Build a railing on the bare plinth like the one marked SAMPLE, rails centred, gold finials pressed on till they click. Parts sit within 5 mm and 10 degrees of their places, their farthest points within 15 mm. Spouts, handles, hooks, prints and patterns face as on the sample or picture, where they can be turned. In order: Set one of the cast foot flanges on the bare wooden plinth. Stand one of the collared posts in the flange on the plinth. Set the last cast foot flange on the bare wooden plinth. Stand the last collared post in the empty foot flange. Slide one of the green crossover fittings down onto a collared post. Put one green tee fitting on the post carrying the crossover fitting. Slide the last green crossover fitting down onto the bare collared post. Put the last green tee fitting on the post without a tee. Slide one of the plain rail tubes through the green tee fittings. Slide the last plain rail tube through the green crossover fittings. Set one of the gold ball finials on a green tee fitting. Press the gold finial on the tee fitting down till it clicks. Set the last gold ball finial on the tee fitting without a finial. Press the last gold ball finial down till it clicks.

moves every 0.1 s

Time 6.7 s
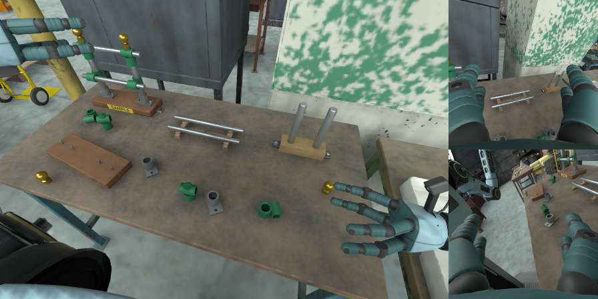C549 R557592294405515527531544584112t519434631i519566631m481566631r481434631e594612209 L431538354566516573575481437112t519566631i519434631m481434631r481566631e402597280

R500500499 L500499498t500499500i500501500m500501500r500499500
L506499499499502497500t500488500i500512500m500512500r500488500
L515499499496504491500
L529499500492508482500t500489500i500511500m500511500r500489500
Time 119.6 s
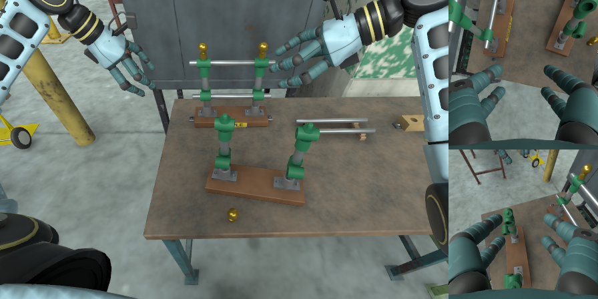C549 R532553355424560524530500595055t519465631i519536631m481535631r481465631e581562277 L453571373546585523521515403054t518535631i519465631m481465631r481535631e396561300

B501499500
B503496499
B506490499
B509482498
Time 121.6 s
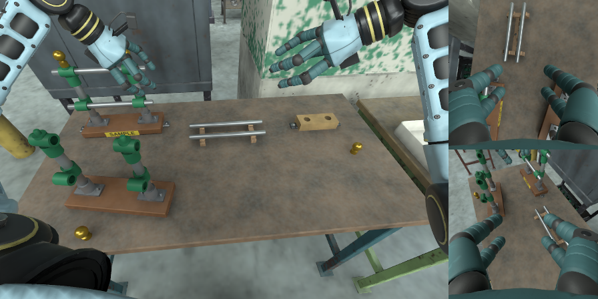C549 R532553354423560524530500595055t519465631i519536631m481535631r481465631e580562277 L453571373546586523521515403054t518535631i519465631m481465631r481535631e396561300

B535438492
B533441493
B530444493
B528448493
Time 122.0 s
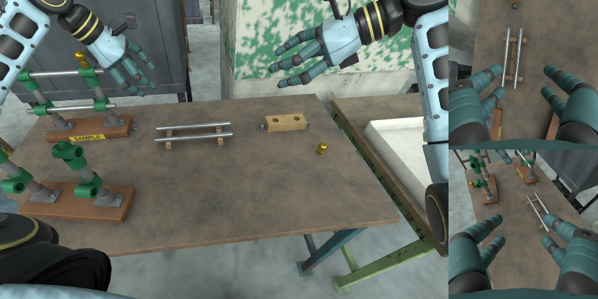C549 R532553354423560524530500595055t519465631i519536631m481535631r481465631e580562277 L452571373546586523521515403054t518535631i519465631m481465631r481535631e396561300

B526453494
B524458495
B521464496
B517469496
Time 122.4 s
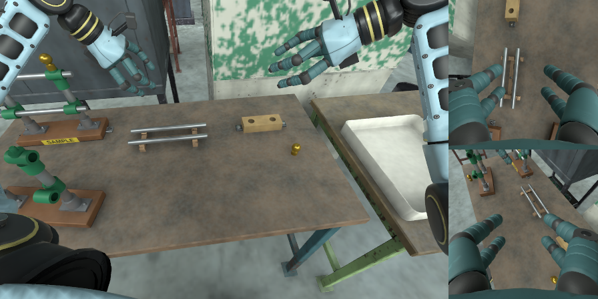C549 R532553354423560524530500595055t519465631i519536631m481535631r481465631e582562277 L452571373546586523521515403054t518535631i519465631m481465631r481535631e398561301

B513476497
B510482498
L498499497 B506489498
hold
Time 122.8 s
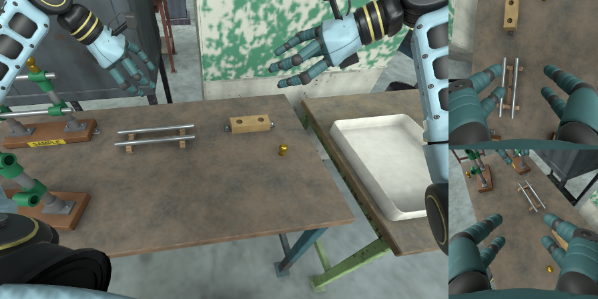C549 R532553354423560524530500596055t519465631i519536631m481535631r481465631e580562277 L452570373546586523521515403054t518535631i519465631m481465631r481535631e395561300

hold
hold
hold
hold
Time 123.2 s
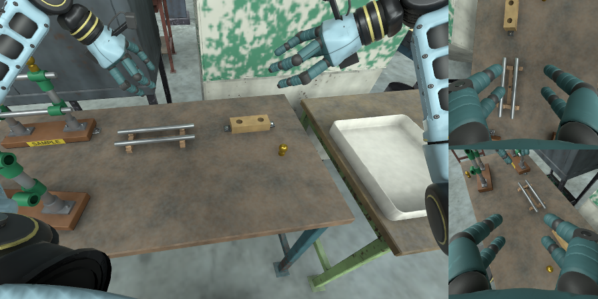C549 R532553355424560524530500596055t519465631i519536631m481535631r481465631e581562277 L453571373547585523521515403054t518535631i519465631m481465631r481535631e397561300

hold
hold
hold
hold
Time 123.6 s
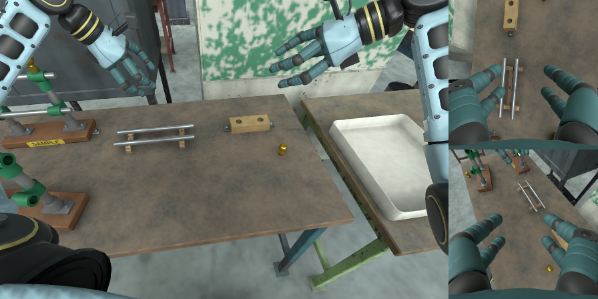C549 R532553355424560524530500595055t519465631i519536631m481535631r481465631e580562277 L453571373546585523521515403054t518535631i519465631m481465631r481535631e396561300

L494507501500500502500t500495500i500505500m500505500r500495500
L487517504501500504500
L478531509502499507500t500495500i500505500m500505500r500495500
L470541513502499509500t500495500i500505500m500505500r500495500
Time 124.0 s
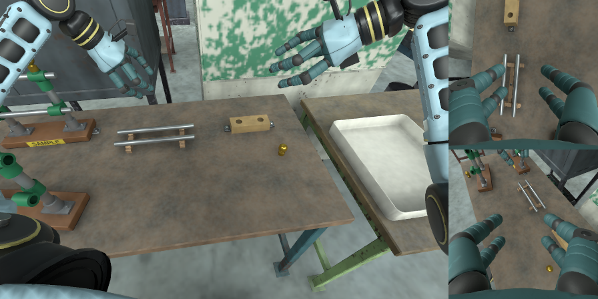C549 R532553355424560524530500595055t519465631i519536631m481535631r481465631e581562277 L449575375543587524521516404046t518531631i519469631m481469631r481531631e395560299

L464548516502499511500t500495500i500505500m500505500r500495500
L462551518502499512500t500497499i500505499m500505499r500495499
L463552519503499512500t500489497i500517496m500517496r500483496
L463552520503499513500t500496499i500505499m500505499r500495499
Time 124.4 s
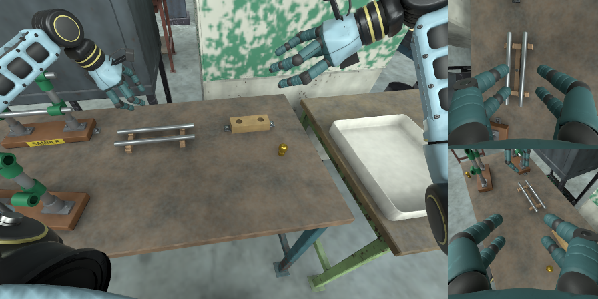C549 R532553355424560524530500595055t519465631i519536631m481535631r481465631e581562277 L437592381532591526519520404034t518525630i519475630m481475630r481525630e393560296

L464552520504499514500t500491498i500512497m500512497r500488497
L464552520503498515500t500505502i500493502m500493502r500507502
L464552520504498515500
L465553521503498515500
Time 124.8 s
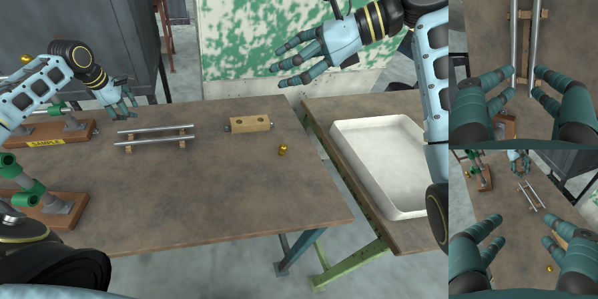C549 R532553355424560524530500595055t519465631i519536631m481535631r481465631e581562277 L424610388518594529517526405029t518523631i519478630m481478630r481522630e395565298

L466552521504499516500
L468550520504499516500
L474542516503499514500
L480531512503499511500
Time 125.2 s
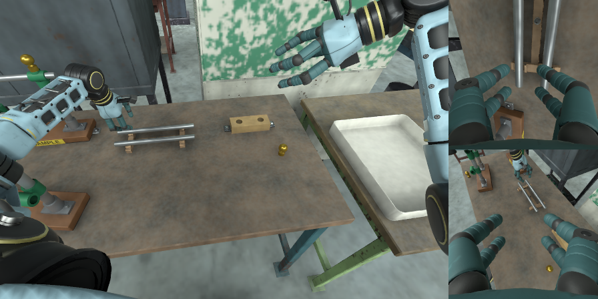C549 R532553354424560524530500595055t519465631i519536631m481535631r481465631e581562277 L413627395501595532513532406035t518526631i519474631m481474631r481526631e400573301

L489518507
hold
hold
hold
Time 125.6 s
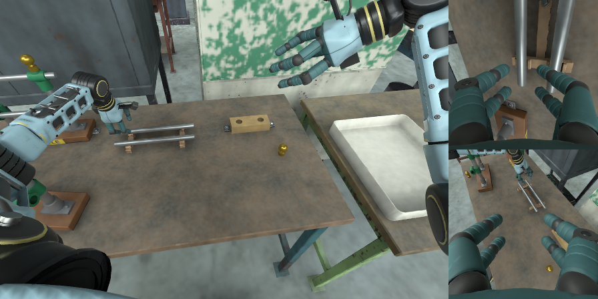C549 R532553354424560524530500595055t519465631i519536631m481535631r481465631e581562277 L409632398496594534512534407035t518526631i519474631m481474631r481526631e402575302

hold
L501507503500499500500
L502515507
L501524511500498500500
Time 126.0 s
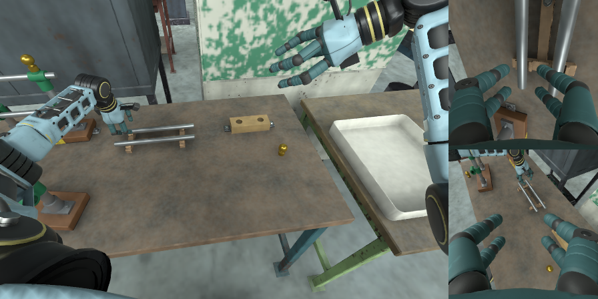C549 R532553355424560524530500595055t519465631i519536631m481535631r481465631e581562277 L409635399496594534513534407035t518526631i519474631m481474631r481526631e404576304

L501528512
L500527510
L500523507
L500514504501500501500
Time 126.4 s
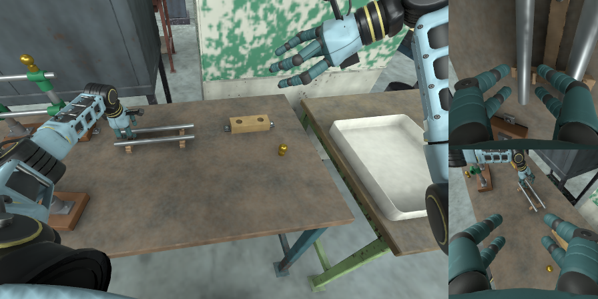C549 R532553354424560524530500595055t519465631i519536631m481535631r481465631e581562277 L409644403496594533514534407035t518526631i519474631m481474631r481526631e411580308

hold
L501501499
hold
hold
Lt500488500i500512500m500512500r500488500
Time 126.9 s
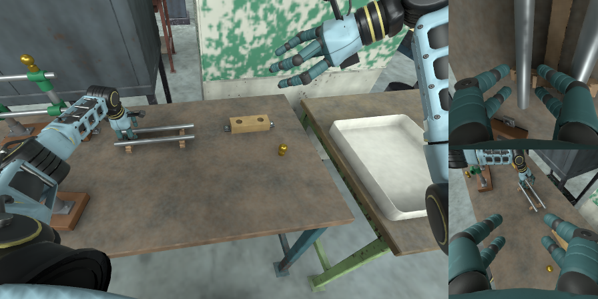C549 R532553354424560524530500595055t519465631i519536631m481535631r481465631e581562277 L409645404495594534513534407035t518526631i519474631m481474631r481526631e412581309

hold
Lt500487500i500512500m500512500r500488500
Lt500496498i500506498m500506498r500494498
Lt500488494i500518492m500518492r500483492
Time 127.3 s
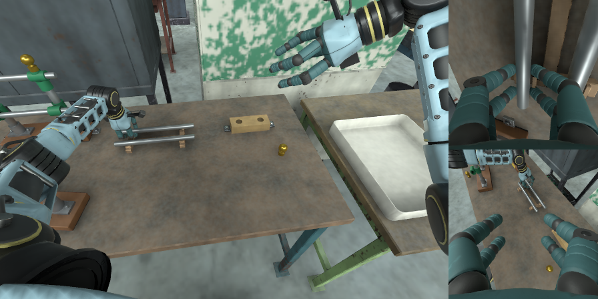C549 R532553354424560524530500595055t519465631i519536631m481535631r481465631e581562277 L409645404495594534513534407016t518516632i519483632m481483632r481516632e412581309

Lt500480489i500530483m500530483r500471483
Lt500477488i500534479m500534479r500467480
Lt500474485i500538473m500539473r500464475
Li500539472m500540471r500463474
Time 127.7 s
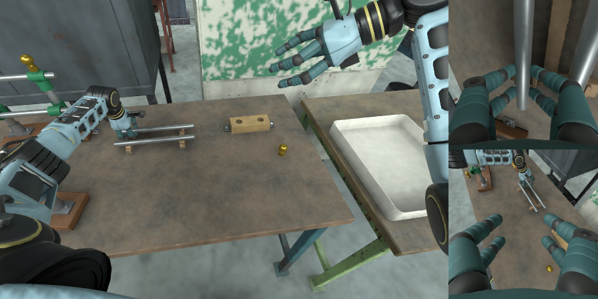C549 R532553354424560524530500595055t519465631i519536631m481535631r481465631e581562277 L409645404495594534513534407013t518514630i519485630m481485631r481514630e412581308

Lt500474485
Li500539472
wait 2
L500490498
L501480498501501500500
L507467498503504499500
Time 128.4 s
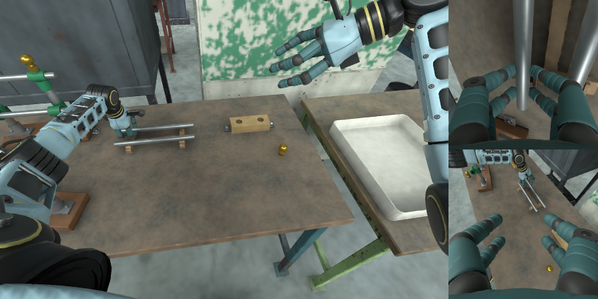C549 R532553354424560524530500595055t519465631i519536631m481535631r481465631e581562277 L409643403495594534513535407013t518514630i519485630m481485630r481514630e411580308

L514458496506508498500
L521448495509511497500
L526440494511513497500e473478484
L528435494512514497500
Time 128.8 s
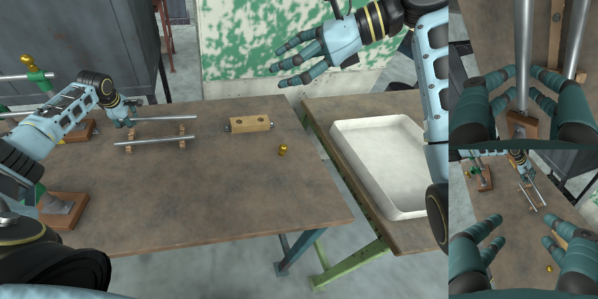C549 R532553354424560524530500596055t519465631i519536631m481535631r481465631e581562277 L415628403500591542504542409012t518514630i519485630m481485630r481514630e403575303

L530433494512515496500
L530433494511515496500
L530433494511515496500
L530433495511514497500
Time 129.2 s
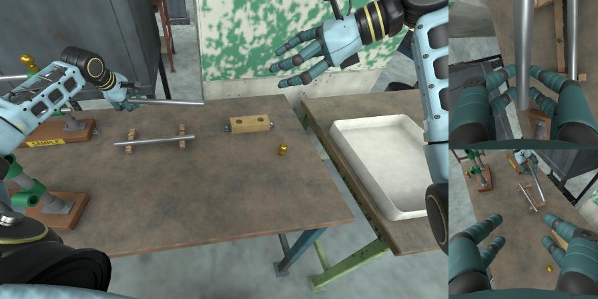C549 R532553354424560524530500596055t519465631i519536631m481535631r481465631e581562277 L424608402510585552493553415012t518514630i519485630m481485630r481514630e397567299

L529433495511513497500
L529433495510513497500
L528436495509512497500
L524446496507510497500i500540471m500540471
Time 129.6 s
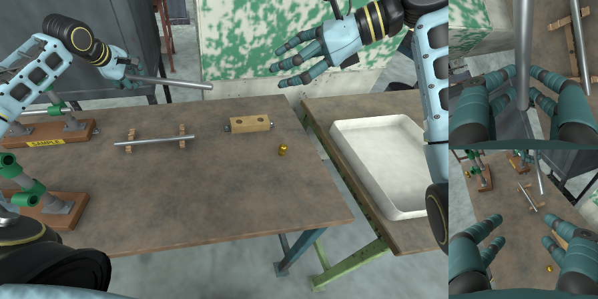C549 R532553355424560524530500595055t519465631i519536631m481535631r481465631e581562277 L435584401522577560481563425012t518514630i519485630m481485630r481514630e396563299

L519459497506507497500
L511475497
L506487498502502499500
hold
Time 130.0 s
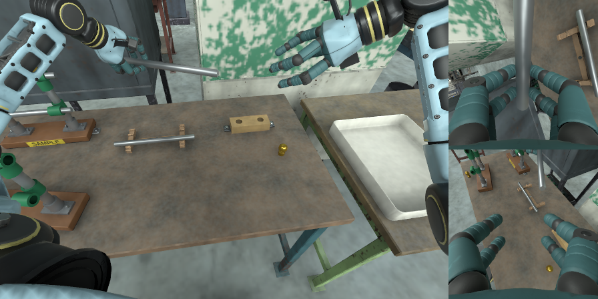C549 R532553355424560524530500595055t519465631i519536631m481535631r481465631e581562277 L439574401527574562478567429012t518514630i519485630m481485630r481514630e397563301

hold
hold
hold
B499505505
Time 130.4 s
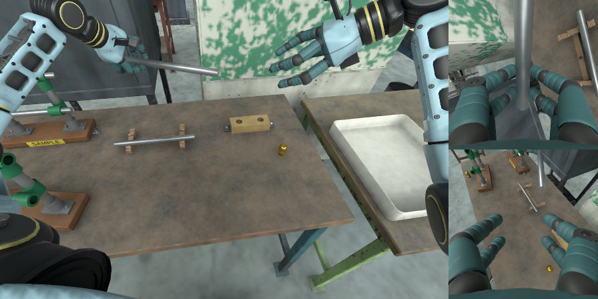C549 R532553354424560524530500595055t519465631i519536631m481535631r481465631e581562277 L440573401527573562478568430012t518514630i519485630m481485630r481514630e397563301

B496513514
B493522525
B490531535
B487539544
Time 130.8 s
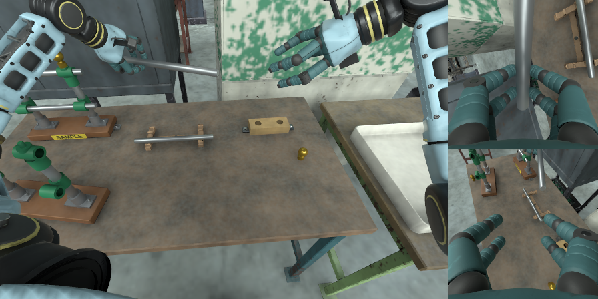C549 R532553354423560524530500596055t519465631i519536631m481535631r481465631e582562275 L439573401527574562478568430012t518514630i519485630m481485630r481514630e399563302

B484546551
B482552557
B480556563
Lt501475486i500540470m500540470r500463475 B479559567
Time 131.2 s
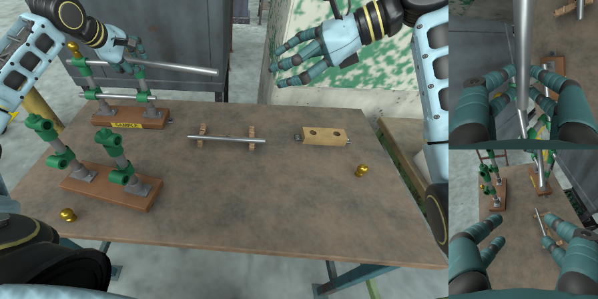C549 R532553354423560524530500596055t519465631i519536631m481535631r481465631e585562274 L439573400527574562478568430012t518514630i519485630m481485630r481514630e402563303

L499499497 B478560568
B478560568
B478559566
B480556563
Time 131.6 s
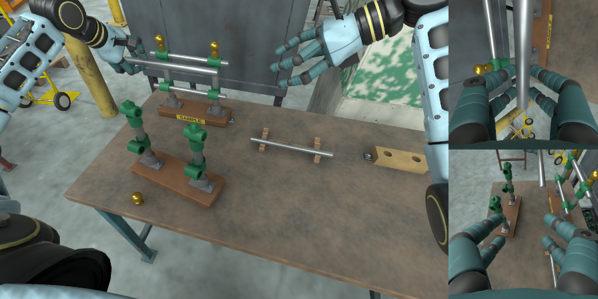C549 R532553354424560524530500596055t519465631i519536631m481535631r481465631e586562274 L440573400528573562478568430012t519514630i519485630m481485630r481514630e403563302

B482551558
B484545551
B487538543
B490531534
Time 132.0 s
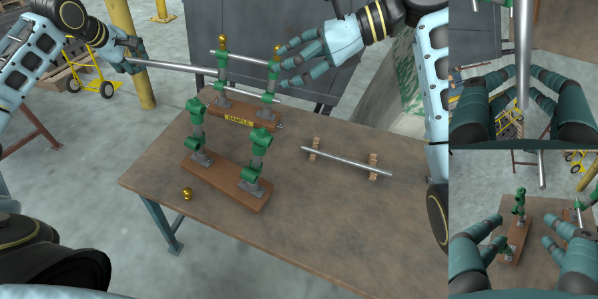C549 R533553354424560524530500596055t519465631i519536631m481535631r481465631e585562275 L440573400528573562478568430012t519514630i519485630m481485630r481514630e401563302

B493522525
B496512514
hold
hold
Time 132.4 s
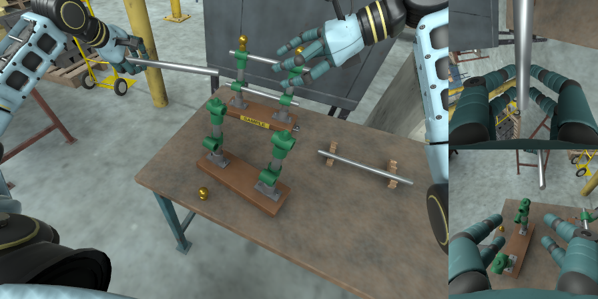C549 R533553354424560524530500595055t519465631i519536631m481535631r481465631e582562277 L441573400528573562478568430012t519514630i519485630m481485630r481514630e399563301

hold
hold
hold
hold
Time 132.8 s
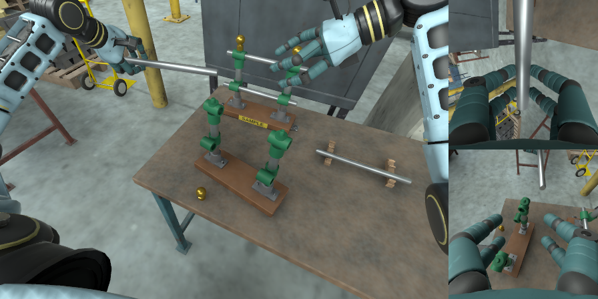C549 R532553355424560524530500595055t519465631i519536631m481535631r481465631e581562277 L439573401527574562478568430012t519514630i519485630m481485630r481514630e397563301

hold
hold
hold
hold
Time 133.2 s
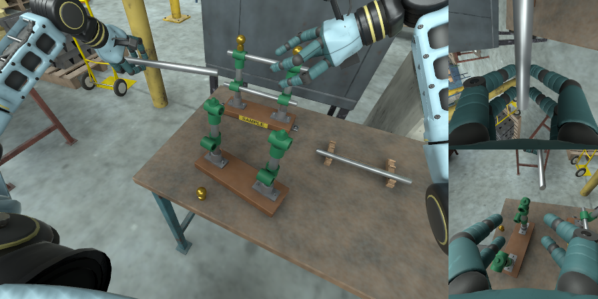C549 R532553354423560524530500595055t519465631i519536631m481535631r481465631e581562277 L440573401527574562478568430012t519514630i519485630m481485630r481514630e397563301

hold
hold
Rt500495500i500505500m500505500r500495500 L498505504501502500500
Rt500483500i500516500m500517500r500483500 L495512511503504499500
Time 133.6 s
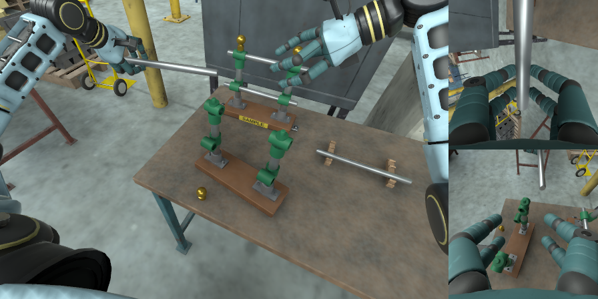C549 R532553354424560524530500595056t519464631i519536631m481536631r481464631e581562277 L439573401528573562478568430012t519514630i519485630m481485630r481514630e398563301

Rt500475500i500527500m500527500r500473500 L492522518507509498500
Rt500479500 L488528522510513497500
Rt500486499 L488530521512516497500t500475487
L489527517513516496500
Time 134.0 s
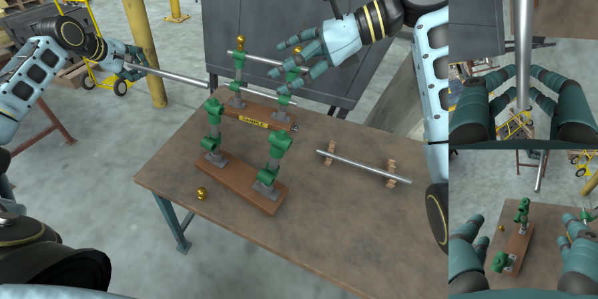C549 R532553354424560524530500595107t519438631i519561632m481561631r481439631e581562277 L436583409540566564470575442012t519514630i519485630m481485630r481514630e398567301

L493521511512514497500
Rt500499500 L497515506510511497500
L499508502506507499500
hold
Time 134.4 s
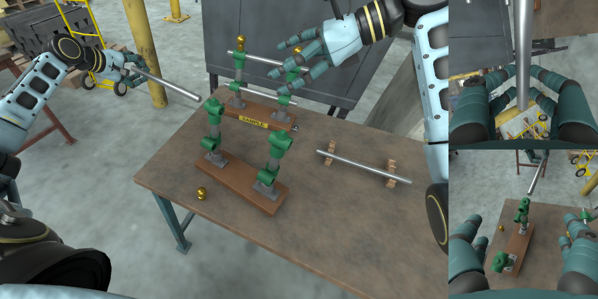C549 R532553354424560524530500595110t519437631i519563631m481562631r481438631e581562277 L435588412550558565465582454012t519514630i519485630m481485630r481514630e399571301

L501500498501501500500
L501499498
hold
hold
hold
Li501540469m501540469
R501499497
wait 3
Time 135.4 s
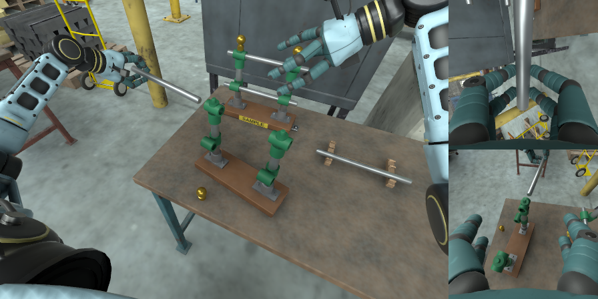C549 R532553354424560524530500595110t519437631i519563631m481562631r481438631e581562277 L435588412550557565465582454012t519514630i519485630m481485630r481514630e400572301

L504499495
L508499492
L511498489
L512498488
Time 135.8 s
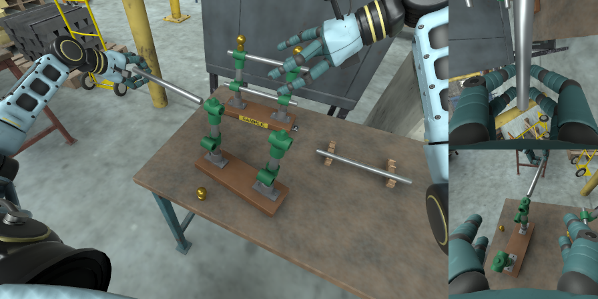C549 R533553354424560524530500595110t519437631i519563631m481562631r481438631e581562277 L436588411550557565465582454012t519514630i519485630m481485630r481514630e398571299

L513498488
L513499489
L512499489
L512499489
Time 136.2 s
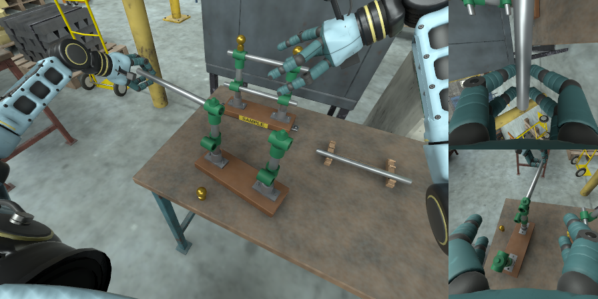C549 R533553354424560524530500595110t519437631i519563631m481562631r481438631e581562277 L441588407550557565465582454012t519514630i519485630m481485630r481514630e396570298

hold
hold
hold
L501500497
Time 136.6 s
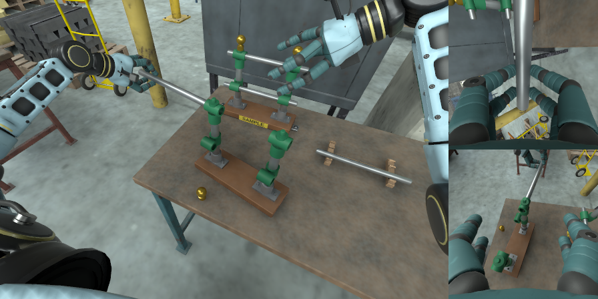C549 R532553354424560524530500595110t519437631i519563631m481562631r481438631e581562277 L443588406550557565465582455012t519514630i519485630m481485630r481514630e396569297

hold
hold
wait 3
Lt499476487i501540469m501540469r501463475
hold
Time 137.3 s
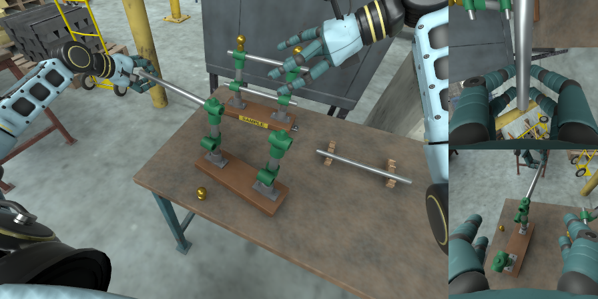C549 R532553354424560524530500595110t519437631i519563631m481562631r481438631e581562277 L443588406550557565465582454012t518514630i519485630m481485630r481514630e395569296

L500498497
hold
hold
L500499498
hold
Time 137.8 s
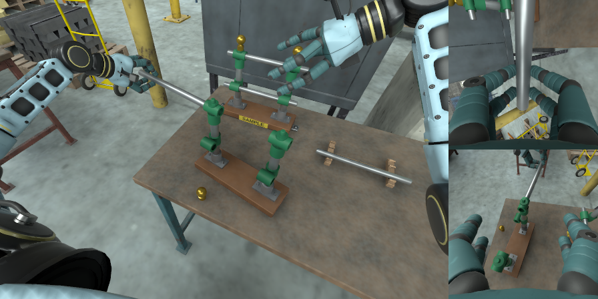C549 R532553354424560524530500595110t519437631i519563631m481562631r481438631e581562277 L443588406550557565465582454012t518514630i519486630m481485630r481514630e395569296

L504499495
L511499489
L521499482
L529499476e491485492
